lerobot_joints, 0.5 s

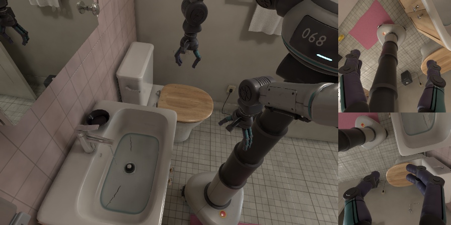R joints 141 22 -25 139 -7 2 29, 189 -292 1223, 0 0 -100, 58 -81 -1, 35, tips 0 -26 96, 8 20 96, -8 20 96. L joints 92 -3 55 105 82 55 19, 225 -25 1154, 0 0 -100, 0 -100 0, 83, tips 0 50 96, 8 -49 97, -8 -49 97. Torso joints 679. Camera 584 99 1610, -42 -49 -76, -80 60 6
{"right_j1.pos": 141.5, "right_j2.pos": 21.7, "right_j3.pos": -25.0, "right_j4.pos": 138.7, "right_j5.pos": -7.1, "right_j6.pos": 1.8, "right_j7.pos": 28.8, "right_grip.pos": 42, "right_thumb_x.pos": 0.0, "right_thumb_y.pos": -25.6, "right_thumb_z.pos": 96.1, "right_index_x.pos": 7.6, "right_index_y.pos": 20.3, "right_index_z.pos": 96.1, "right_middle_x.pos": -7.6, "right_middle_y.pos": 20.3, "right_middle_z.pos": 96.1, "left_j1.pos": 92.2, "left_j2.pos": -2.6, "left_j3.pos": 54.5, "left_j4.pos": 104.8, "left_j5.pos": 82.2, "left_j6.pos": 55.1, "left_j7.pos": 19.1, "left_grip.pos": 100, "left_thumb_x.pos": 0.0, "left_thumb_y.pos": 50.0, "left_thumb_z.pos": 96.0, "left_index_x.pos": 7.6, "left_index_y.pos": -49.3, "left_index_z.pos": 96.7, "left_middle_x.pos": -7.6, "left_middle_y.pos": -49.3, "left_middle_z.pos": 96.7, "t1.pos": 678.9}

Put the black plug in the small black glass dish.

{"right_j1.pos": 143.6, "right_j2.pos": 20.9, "right_j3.pos": -21.6, "right_j4.pos": 137.7, "right_j5.pos": 12.3, "right_j6.pos": 5.9, "right_j7.pos": 47.0, "right_grip.pos": 47, "right_thumb_x.pos": 0.0, "right_thumb_y.pos": -26.2, "right_thumb_z.pos": 95.6, "right_index_x.pos": 7.6, "right_index_y.pos": 24.8, "right_index_z.pos": 97.0, "right_middle_x.pos": -7.6, "right_middle_y.pos": 24.8, "right_middle_z.pos": 97.0, "left_j1.pos": 92.2, "left_j2.pos": -2.5, "left_j3.pos": 54.5, "left_j4.pos": 104.8, "left_j5.pos": 82.2, "left_j6.pos": 55.1, "left_j7.pos": 19.1, "left_grip.pos": 100, "left_thumb_x.pos": 0.0, "left_thumb_y.pos": 50.0, "left_thumb_z.pos": 96.0, "left_index_x.pos": 7.6, "left_index_y.pos": -49.3, "left_index_z.pos": 96.7, "left_middle_x.pos": -7.6, "left_middle_y.pos": -49.3, "left_middle_z.pos": 96.7, "t1.pos": 678.9}
